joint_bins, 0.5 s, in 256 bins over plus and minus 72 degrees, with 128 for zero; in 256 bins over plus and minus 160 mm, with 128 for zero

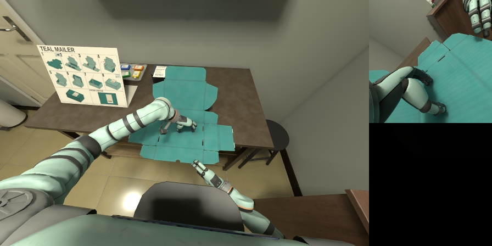R joints -18 30 -41 118 -29 15 27, 256 -26 2, 51 62 -60, 39 45 80, 44, tips 12 11 105, 18 67 105, 3 68 105. L joints 42 34 -45 102 84 -75 -2, 432 36 15, 1 -1 -100, -21 98 -1, 56, tips 13 -5 105, 18 -73 106, 4 -73 106. Torso joints 246. Base. Head 6 50. Camera 126 7 559, 54 7 -84, 10 -99 -1

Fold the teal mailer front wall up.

135 123 126 125 129 122 130 141 128 128 128 128 128 128 128 128 128 128 128 128 128 128 128 128 171 129 129 127 128 129 128 128 128 128 128 128 128 128 128 128
